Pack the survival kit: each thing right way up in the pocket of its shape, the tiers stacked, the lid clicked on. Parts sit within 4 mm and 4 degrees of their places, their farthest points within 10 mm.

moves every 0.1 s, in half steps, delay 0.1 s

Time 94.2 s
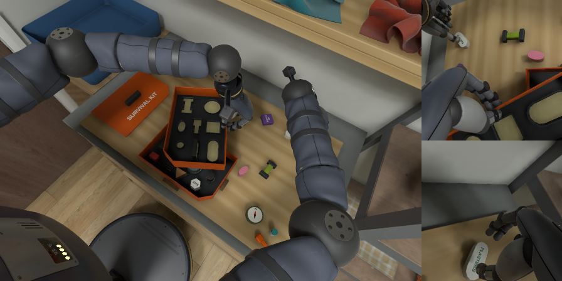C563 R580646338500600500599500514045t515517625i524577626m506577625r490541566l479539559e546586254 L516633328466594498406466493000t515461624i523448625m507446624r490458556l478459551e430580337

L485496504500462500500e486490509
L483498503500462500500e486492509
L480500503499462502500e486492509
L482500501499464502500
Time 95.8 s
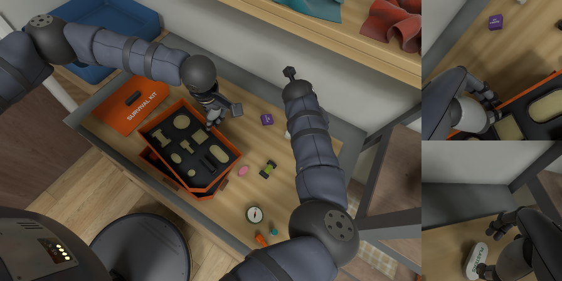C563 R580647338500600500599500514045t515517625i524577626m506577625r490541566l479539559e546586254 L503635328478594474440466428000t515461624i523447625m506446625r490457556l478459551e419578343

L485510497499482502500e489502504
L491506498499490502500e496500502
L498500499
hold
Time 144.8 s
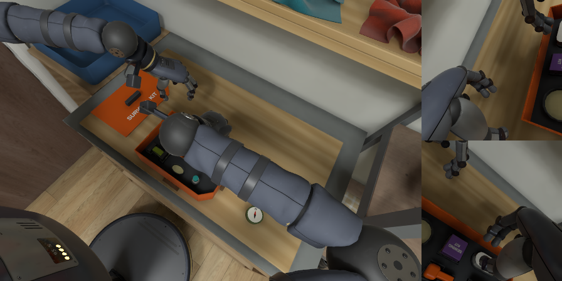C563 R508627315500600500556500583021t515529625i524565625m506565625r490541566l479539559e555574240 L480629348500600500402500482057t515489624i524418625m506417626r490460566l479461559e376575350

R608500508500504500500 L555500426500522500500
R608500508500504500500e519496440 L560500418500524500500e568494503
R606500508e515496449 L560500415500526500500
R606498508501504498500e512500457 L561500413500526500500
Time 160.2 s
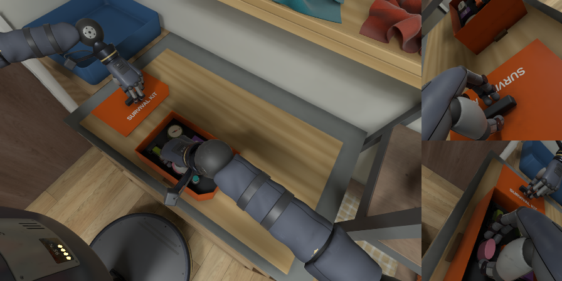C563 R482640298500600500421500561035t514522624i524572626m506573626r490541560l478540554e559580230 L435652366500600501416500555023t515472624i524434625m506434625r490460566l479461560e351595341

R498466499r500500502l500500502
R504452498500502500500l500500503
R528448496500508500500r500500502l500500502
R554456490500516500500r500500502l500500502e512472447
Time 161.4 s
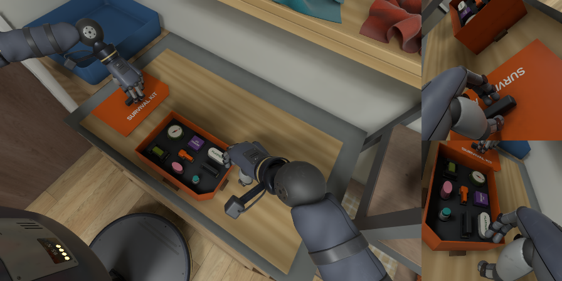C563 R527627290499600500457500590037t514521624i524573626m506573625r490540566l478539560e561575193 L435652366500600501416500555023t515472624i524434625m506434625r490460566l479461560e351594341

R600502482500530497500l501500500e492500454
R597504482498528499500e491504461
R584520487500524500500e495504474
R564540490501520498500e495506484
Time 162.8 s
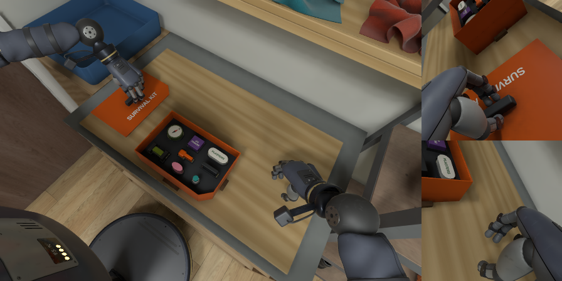C563 R553637286500600501482499598037t514521624i524573626m506573625r490540566l479539560e559576184 L435652366500600501416500555016t515469624i524437625m506437625r490460566l479461560e351594341

L500502500t500497500i500504500m500504500
Li500504500m500504500
Li500501500m500501500
Lt501490497i499504498m499504498r500500498l500500498
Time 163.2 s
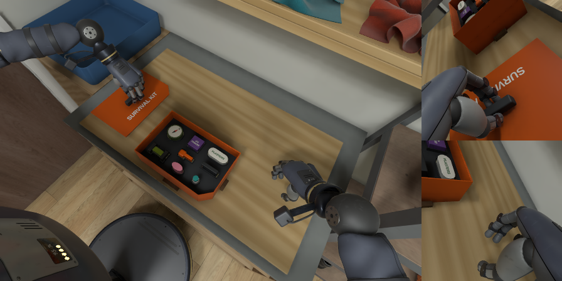C563 R553637286500600501482499598037t514521624i524573626m506573625r490540566l479539560e559576184 L435652366500600501416500555012t515468624i524441625m506441625r490460566l478461559e351594341

Lt502482494i498507497m499507496r500500497l501500497
Lt502481493i498508497m499508496
Lt502481493i498509497m500509496r500500497l501499497
Li499509497r500500497
L500496500t502482494l501500498
L500494500r500500497l500500498
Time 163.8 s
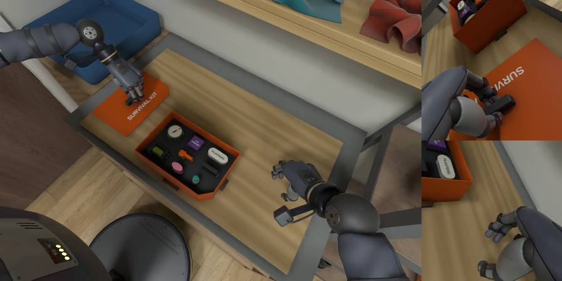C563 R553637286500600501482499598037t514521624i524573626m506573625r490540566l479539560e559576184 L435652366500600501416500555010t515466624i523441625m507441625r490460561l479460555e351594341

L500488500
L500482500r500499497l500500498
L500474500
L501464498r500499498l500499498
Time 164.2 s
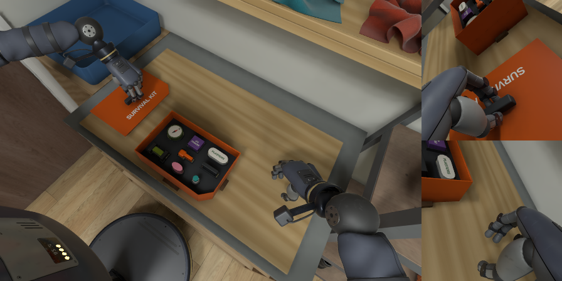C563 R553637286500600501482499598037t514521624i524573626m506573625r490540566l479539560e559576184 L435650366500600501416500555010t515466624i524441625m507441625r490460558l479460553e351593341

L501450498
L502438497500502500500
L511428488500510500500r499499499l500499499
L519426477499518502500e518472513
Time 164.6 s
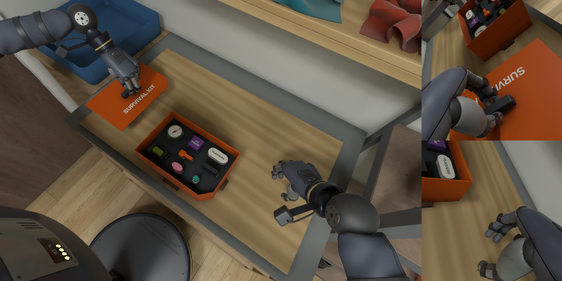C563 R553637286500600501482499598037t514521624i524573626m506573625r490540566l479539560e559576184 L436638365500600501417500556010t515466624i524441625m507441625r490459557l478459552e351589342

L533442465499526502500
L542464456500534500500r500498499
L544484453500536500500
L544494453500536500500
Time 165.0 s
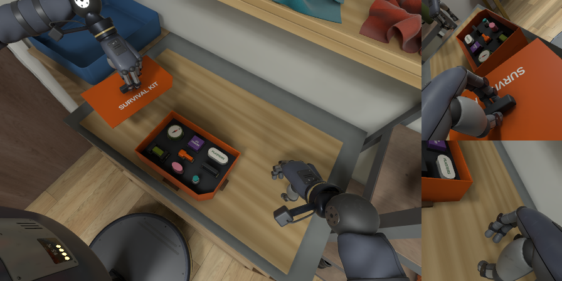C563 R553637286500600501482499598037t514521624i524573626m506573625r490540566l479539560e559576184 L443627357500600501432500573010t515466624i524441625m507441625r490457556l478458551e360587346

L544498453498538499500
L543498452498538499500
L544500450500538500500
L546500452500538500500e567498510
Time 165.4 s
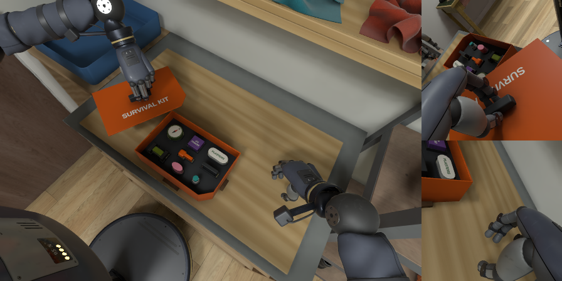C563 R553637286500600501482499598037t514521624i524573626m506573625r490540566l479539560e559576184 L453627347501600500455500589010t515466624i524441625m507441625r490457556l478458551e373589348

L544498453500536500500
L543498452500536500500
L544498450500538500500
L544500453500538500500
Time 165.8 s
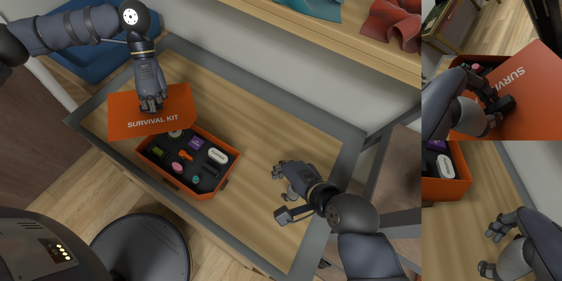C563 R553637286500600501482500598037t514521624i524573626m506573625r490540566l479539560e559577184 L463627336500600500483500599010t515466624i524441625m507441625r490457556l478458551e388589349

L544500453500536500500
L543500452500536500500
L543498452500538500500e575492486
L544498450500538500500e576490481
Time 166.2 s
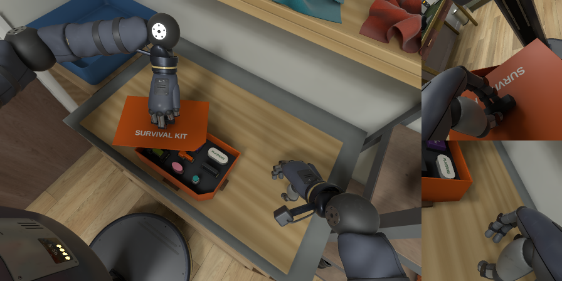C563 R553637286500600501482499598037t514521624i524573626m506573625r490540566l479539560e559577184 L473627326500600500512500599010t515466624i524441625m507441625r490457556l478458551e405589347

L546498452500536500500e577492477
L543500452500536500500e575480476
L540500455500536500500e568464475
L537498460500532500500e565460473
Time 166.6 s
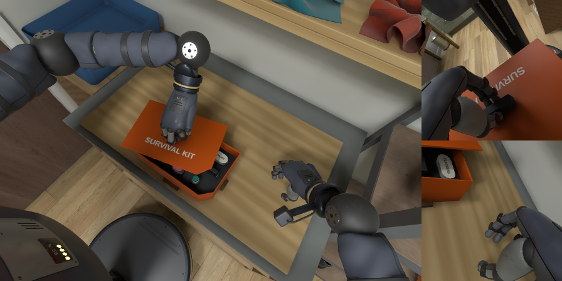C563 R553637286500600501482500598037t514521624i524573626m506573625r490540566l479539560e559577184 L483627315500600500540500592010t515466624i524441625m507441625r490457556l478458551e421584341

L528502469500524500500e548478476
L518504479501516498500e529490484
L508504489501508498500
hold
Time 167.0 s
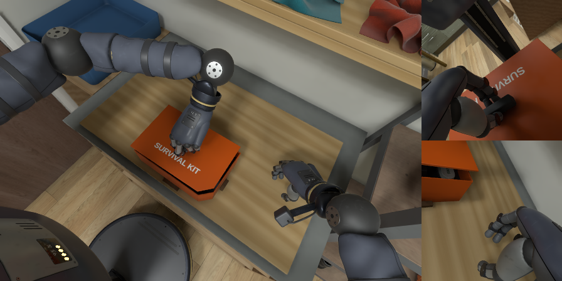C563 R553637286500600501482499598037t514521624i524573626m506573625r490540566l479539560e559577184 L489628309500600500554500584010t515466624i524441625m507441625r490457556l478458551e429581337

hold
hold
L502508501497500500500
L503516500
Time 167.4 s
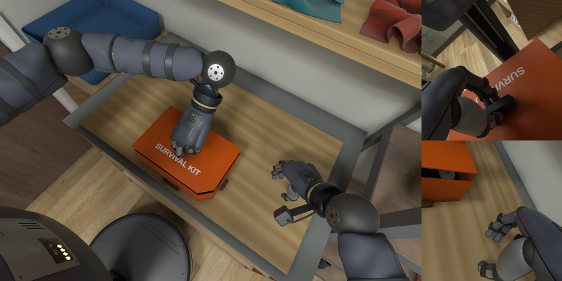C563 R553637286500600501482499598037t514521624i524573626m506573625r490540566l479539560e559577184 L489628309500600500555500584010t515466624i524441625m507441625r490457556l478458551e429581337

L503516500
L500510500
L498508499
L498508499
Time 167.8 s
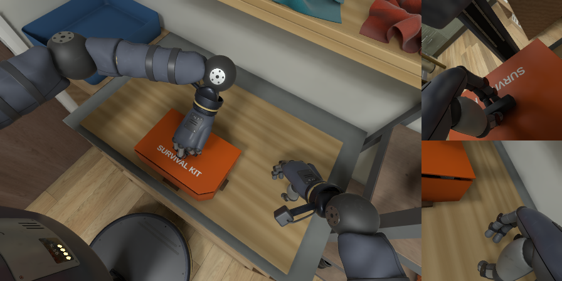C563 R553637286500600501482499598037t514521624i524573626m506573625r490540566l479539560e559577184 L489631309500600499555501584010t515466624i524441625m507441625r490457556l478458551e429583337

L500506500
L500504500
L500502500
hold
hold
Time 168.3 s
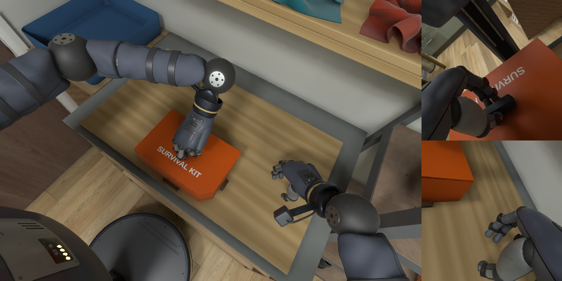C563 R553637286500600501482499598037t514521624i524573626m506573625r490540566l479539560e559577184 L489633309500600499555501584010t515466624i524441625m507441625r490457556l478458551e429584337

L500508500
L500516500
L500522500
L499528502
L499532502499500502500
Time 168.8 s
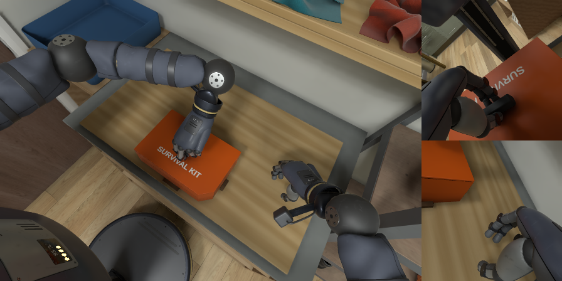C563 R552636286500600501482499598037t514521624i524573626m506573625r490540566l479539560e559577184 L489633309501600499555500584010t515466624i524442625m507441624r490457556l478458551e429584337

L499536502
L500538503
L500534503
L500526503
L500516503
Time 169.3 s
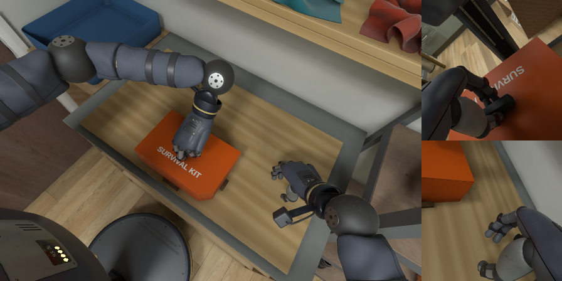C563 R552637285500600501482499598037t514521624i524573626m506573625r490540566l479539560e559577184 L489634309501600499555500584010t515466624i524442625m507441624r490457556l478458551e429585337

L500506503
L500498500
L500498500
hold
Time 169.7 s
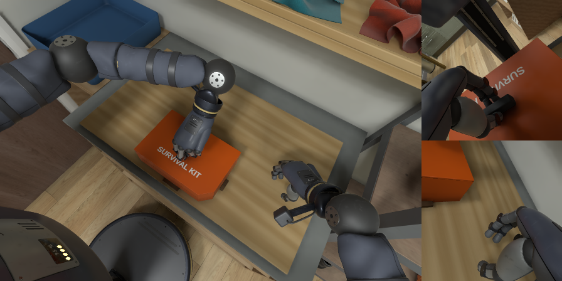C563 R553637286500600501482499598037t514521624i524573626m506573625r490540566l479539560e559577184 L489633309500600499555501584010t515466624i524441625m507441625r490457556l478458551e429585337

hold
L500494500
L500490500e500490500
Le499486502
hold
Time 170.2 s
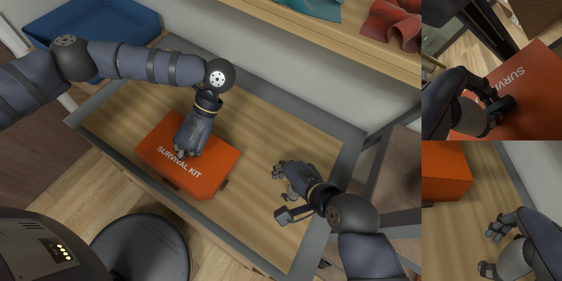C563 R553637286500600501482499598037t514521624i524573626m506573625r490540566l479539560e559576184 L489632309500600499555501584010t515466624i524441625m507441625r490457556l478458551e429583337

hold
hold
hold
hold
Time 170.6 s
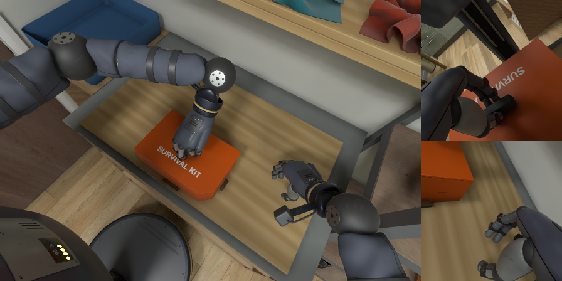C563 R553637286500600501482499598037t514521624i524573626m506573625r490540566l479539560e559577184 L489632309500600499555501584010t515466624i524441625m507441625r490457556l478458551e429583337

hold
hold
L500500500t501491497i499505498m499505498
L500504500t499500500i500501500m500501500
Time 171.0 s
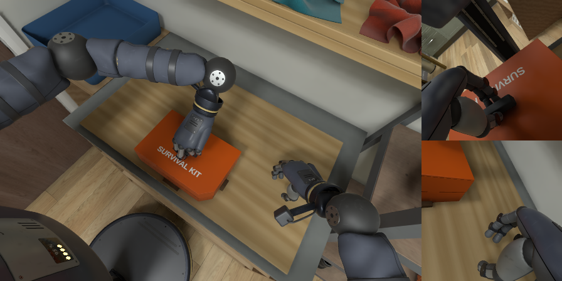C563 R553637286500600501482499598037t514521624i524573626m506573625r490540566l479539560e559577184 L489632309500600499555501584010t515466624i524441625m507441625r490457556l478458551e429583337

L498504499t500501500i500498500m500498500
Lt500503500i500497500m500497500
L500504500t500503500i500496500m500496500
Lt500508500i500492500m500492500r500501502l500501501
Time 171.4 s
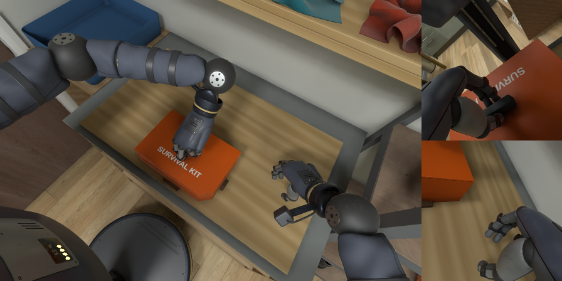C563 R553637286500600501482499598037t514521624i524573626m506573625r490540566l479539560e559577184 L489633309500600499555501584016t515469624i524438625m507438625r490457556l478458551e429584337

Lt500515500i500485500m500485500r500504504l501503503
L497498500t500522500i500479500m500480500r500501505l501502505
Lt500520500i500480500m500480500r500501503
L500496500i500487500r500499505l500500502
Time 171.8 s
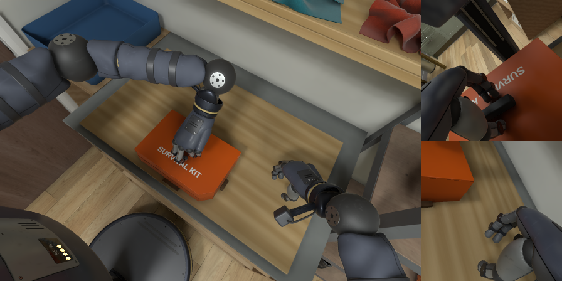C563 R553637286500600501482499598037t514521624i524573626m506573625r490540566l479539560e559577184 L489633309500600499555501584051t515486624i524420625m507420625r490459560l479461555e429584337

L500490500m500493500l500499503
L500482500
L498464499r500500502l500500503e498474503
L494446498e492452507
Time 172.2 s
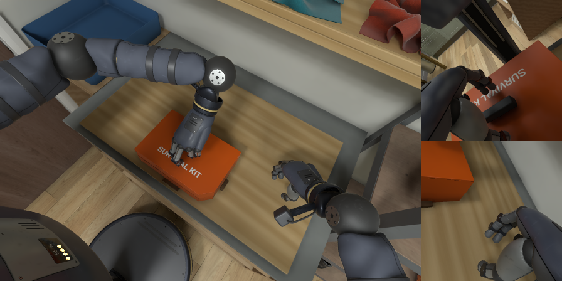C563 R553637286500600501482499598037t514521624i524573626m506573625r490540566l479539560e559577184 L489630309500600499555501584070t515496624i524411625m507411625r490459564l478460558e429581337

L475432497r500501501e478450516
Re502498501 L452424494r500501501l501500501e459458525
L432438492e443470530
L421458489e436480530
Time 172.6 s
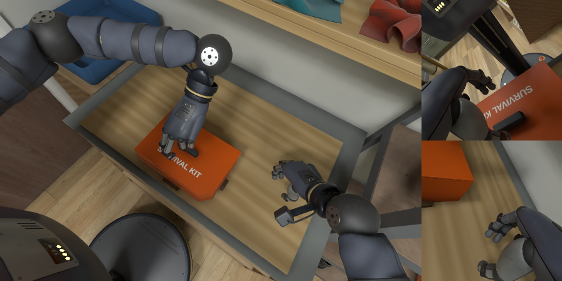C563 R553637286500600501482499598037t514521624i524573626m506573625r490540566l479539560e559576184 L482615308500600499555501584070t515496624i524411625m507411625r490460566l479461559e421571342

L434476491
L458490494
L481498496
L494500498
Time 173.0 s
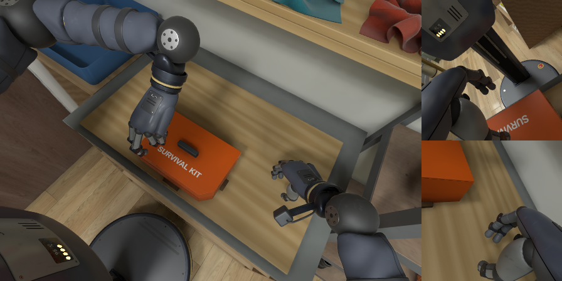C563 R553637286500600501482499598037t514521624i524573626m506573625r490540566l479539560e559577184 L469610306500600499555501584070t515496624i524411625m507410625r490460566l479461560e412570346

hold
hold
hold
hold
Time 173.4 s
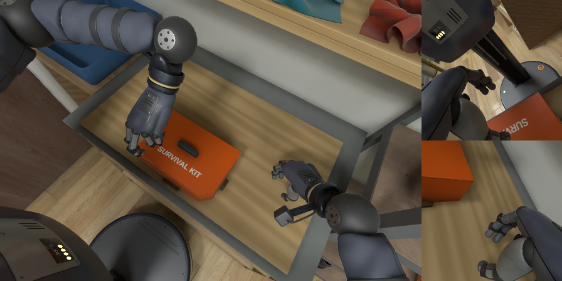C563 R553637286500600501482499598037t514521624i524573626m506573625r490540566l479539560e559577184 L469610306500600499555501584070t515496624i524411625m507410625r490460566l479461560e412570346

hold
hold
hold
hold
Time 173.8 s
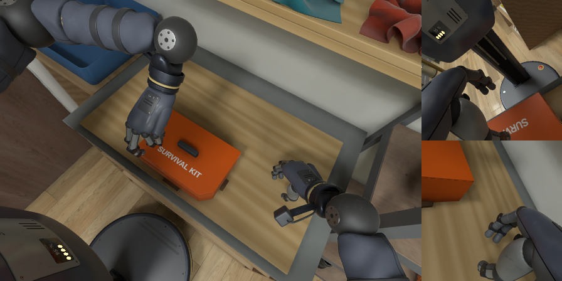C563 R553637286500600501482499598037t514521624i524573626m506573625r490540566l479539560e559577184 L469610306500600499555501584070t515496624i524411625m507410625r490460566l479461560e412570346

done
